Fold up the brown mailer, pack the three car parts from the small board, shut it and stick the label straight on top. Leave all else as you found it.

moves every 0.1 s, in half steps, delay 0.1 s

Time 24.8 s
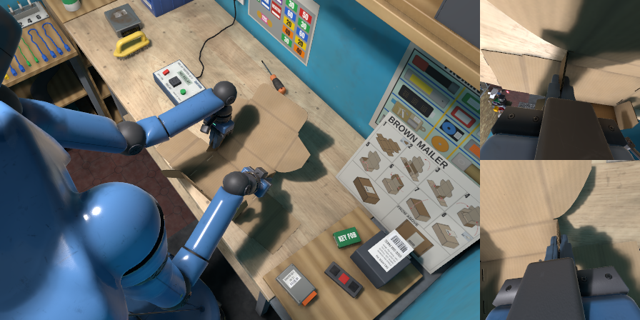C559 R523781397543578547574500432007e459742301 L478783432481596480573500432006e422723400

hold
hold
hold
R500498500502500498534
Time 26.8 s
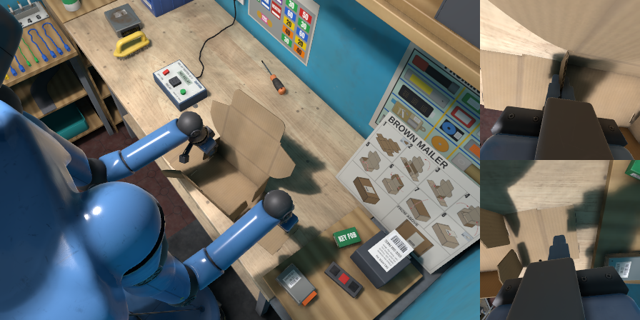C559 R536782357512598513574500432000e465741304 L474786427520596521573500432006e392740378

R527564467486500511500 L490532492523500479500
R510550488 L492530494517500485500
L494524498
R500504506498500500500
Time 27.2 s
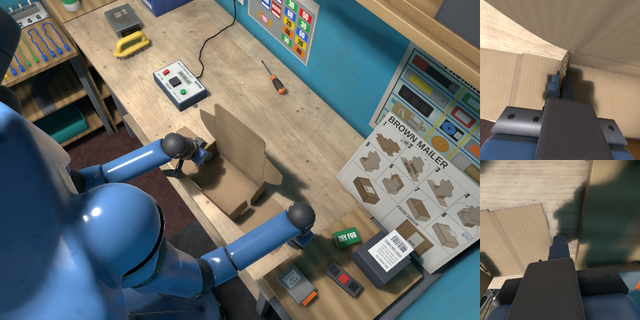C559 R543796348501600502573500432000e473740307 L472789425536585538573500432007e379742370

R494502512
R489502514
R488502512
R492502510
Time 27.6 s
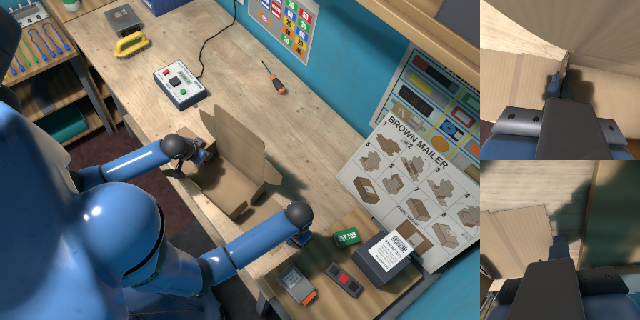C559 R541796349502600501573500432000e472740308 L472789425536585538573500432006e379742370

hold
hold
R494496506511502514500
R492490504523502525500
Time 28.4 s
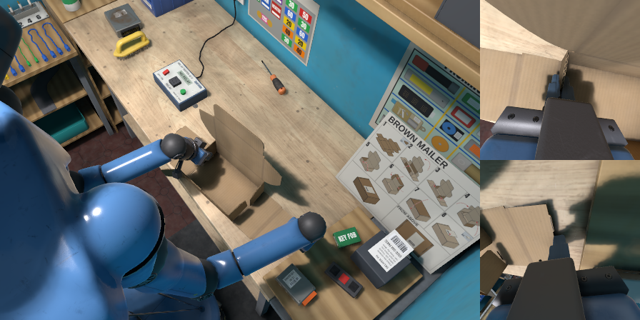C559 R540793349481596521570528434000e478739307 L472789425536585538573500432006e379742370

R485478515529500529500
R483476519529498529500
R479478523529500527500
R477480525529504523500
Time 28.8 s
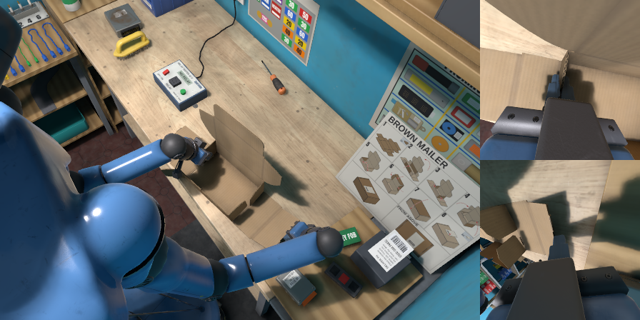C559 R538787351462583540561555443000e484737306 L472789425536585538573500432006e379742370

R471490531521502519500
R465506535511498516500
R469522533506496510500 L496520500500502502500
R475534527502496506500 L496520500
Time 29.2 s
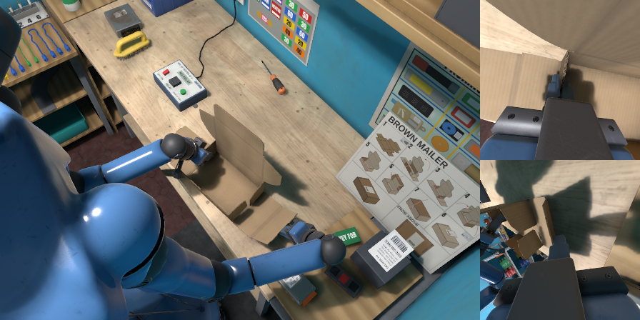C559 R532786357452572550553569451000e483738306 L472789425535585538573500432006e379742370

R477538525
R473544525
R487526518
R494506510
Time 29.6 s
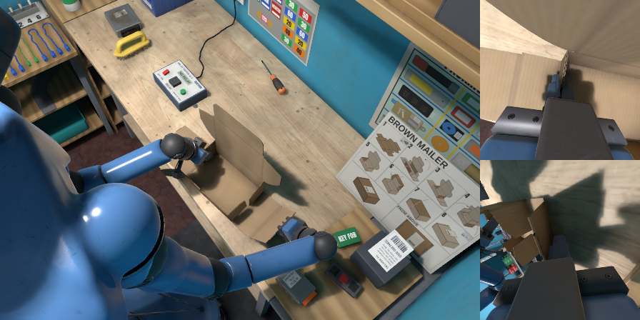C559 R528793361450571550552571452000e482738307 L472789425535585538573500432006e379742370

R496490508
R494480510502500500534
R494474512508510494500
R495470514513518486540
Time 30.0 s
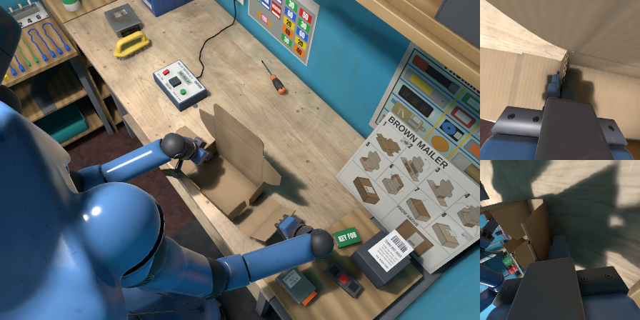C559 R526791363451570551552571452000e478739306 L472788425535586538573500432006e379742370

R496472512513518486540
R495474516510514490540
R493476522508512494540
R489476530508510494530
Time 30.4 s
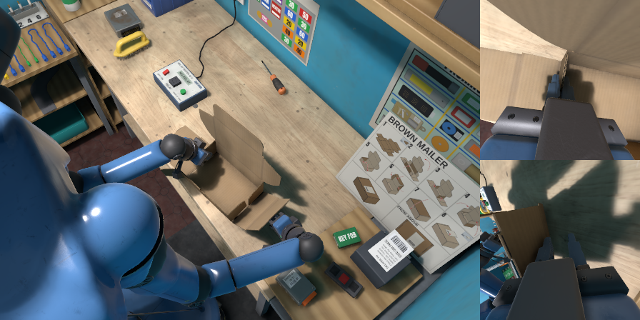C559 R524784365464570562552570452045e469741303 L472789425536585539573500432006e379742370

R478476539508510492500
R468474549508512492500
R458478550506508494500
R452482550504504496491
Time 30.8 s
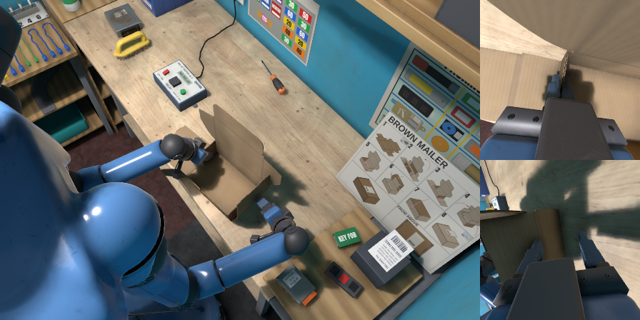C559 R520779373473568568552570451068e463742301 L472789425536585539573500432006e378742370

R452488550498502496500
R452494550494500492486
R465514537485500483500
R483528521475502475480
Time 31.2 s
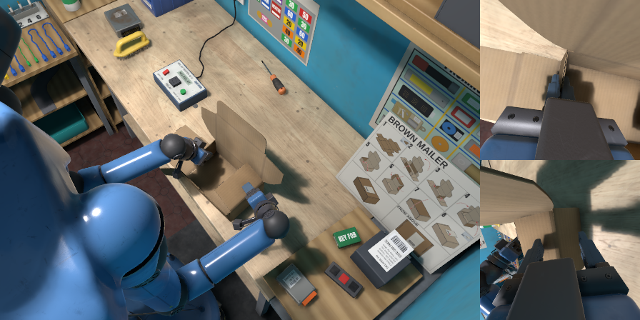C559 R508776384479571567556565449062e456742298 L472789425536585539574500432006e379742370

R498534508469502471500
R502538502469500469494
R504542500469500469495
R504548500469500469496
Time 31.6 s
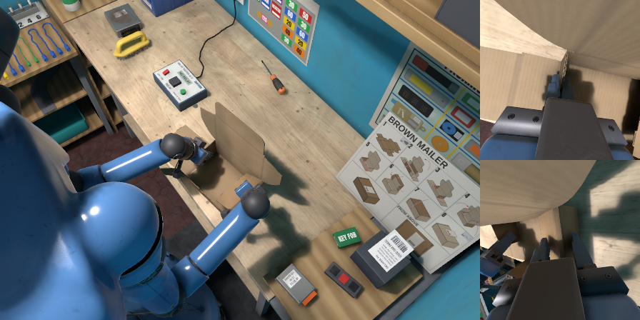C559 R507781385497586551567539437043e456742297 L472788426536585539573500432006e379742370

R506546498467500469497
R510546494465502469500
R514548489463502467500
R519548485465502469490
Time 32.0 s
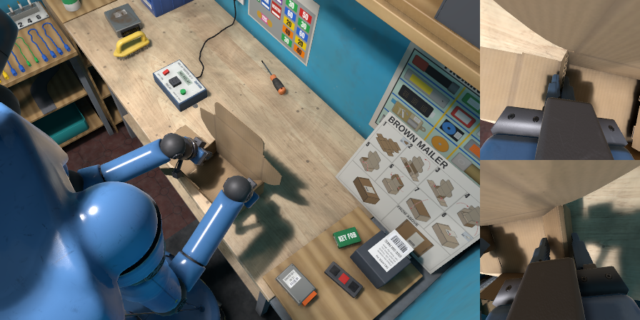C559 R507786386518593532572509432042e458742299 L472788426536585539573500432006e379742371

R525542475471502477500
R531536469477500485490
R529532471482500489490
R521528479488500494490
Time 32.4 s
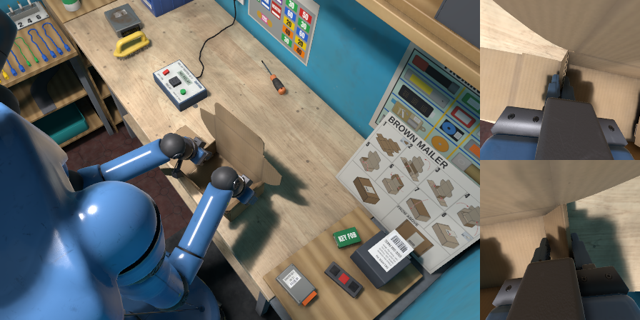C559 R509788384531593520572491431038e458742300 L472789425536585538572500431006e379742370

R517528483490502496490
R517526483488502496490
hold
R515524483488500494490
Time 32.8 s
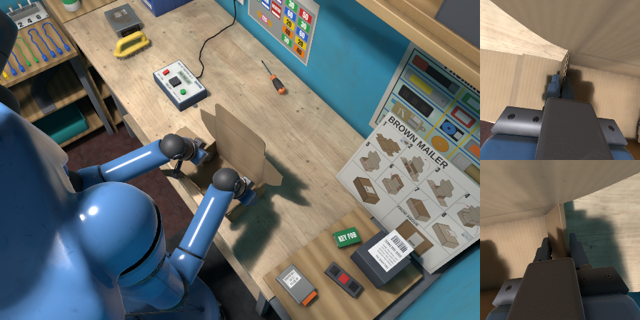C559 R510788383530593520572491431035e458742300 L472789425536585538572500431006e379742370

R515522485488500494490
R513522484488500494490
R513520486488500494490
R511520486488502494490
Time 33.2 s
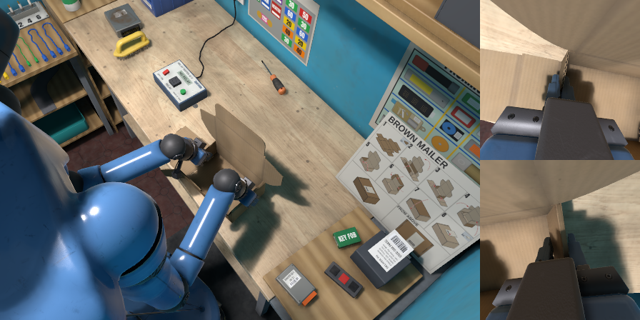C559 R510789383530593520572491431029e458742300 L472789425536585538572500431006e379742370

R511518486488502494490
R510518488488500494490
hold
hold
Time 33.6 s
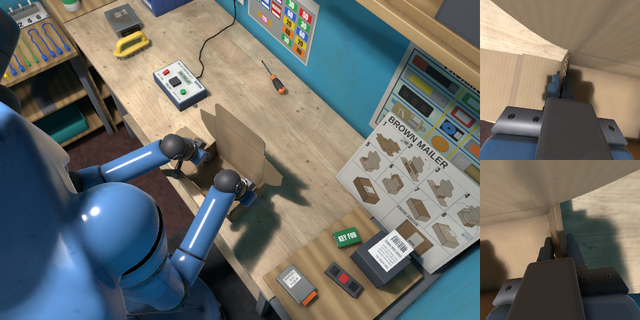C559 R510789383530593520572492431027e458742300 L472789425536585538572500431006e379742370

R508506488
R508496488488500494512
R508496490
hold
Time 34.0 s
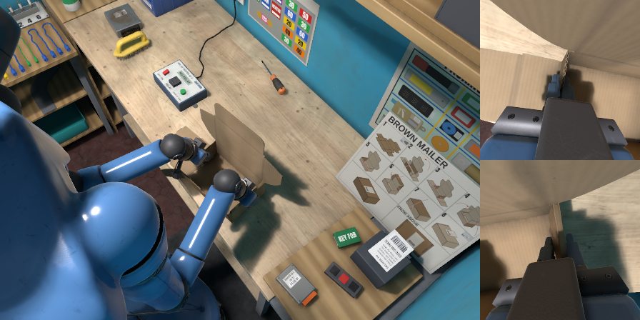C559 R510788383531593520572491431025e458742299 L472788425537585538573499431006e378742370

R510506490
R510508490
R510518490
R510528490494500498473
